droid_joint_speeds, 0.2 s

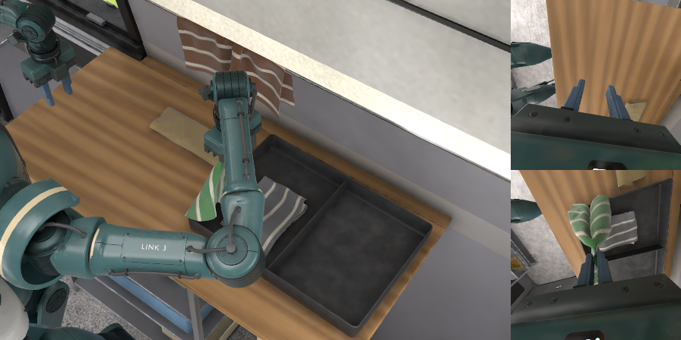R joints 99 65 -80 107 99 -106 -43, 420 -320 231, 0 -1 -100, 100 -6 0, 8. L joints 122 43 -119 119 107 -74 -28, 388 168 159, 0 0 -100, 100 -10 0, 40. Torso joints 381. Base. Camera -254 -878 1290, 50 38 -78, 60 -80 0

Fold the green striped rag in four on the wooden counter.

[-0.09, 0.17, 0.00, -0.12, -0.11, 0.05, -0.49, 0.95, 0.00, 0.00, 0.00, 0.00, 0.00, 0.00, 0.00, 0.63, 0.000, 0.000, 0.000, 0.00]
